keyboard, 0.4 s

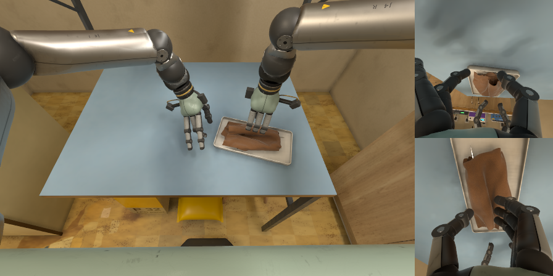R 168 492 409, 0 100 1, -29 1 -96, 38, tips 0 -28 145, 23 27 146, 0 27 147, -23 27 147. L -3 524 413, 42 89 -18, 29 6 96, 50, tips 0 34 145, 23 -103 129, 0 -33 147, -23 -102 129. Base. Camera 576, 0 82 57, 100 0 0

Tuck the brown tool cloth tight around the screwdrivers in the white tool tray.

R> d44 r10 s31 k1 j2
